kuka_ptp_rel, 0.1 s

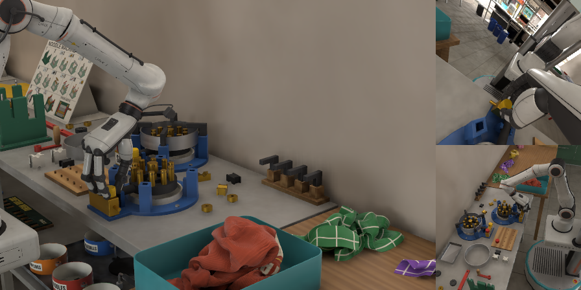R joints 7 17 110 -41 112 137, 405 -78 879, -5 1 -100, -100 0 5, 18, tips 23 47 175, 36 86 179, 8 86 177, -15 61 80, -31 59 73. Torso joints 436. Base. Camera -455 -1437 1513, 64 70 -31, 74 -68 -1

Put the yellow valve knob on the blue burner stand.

GRIP(2.2)
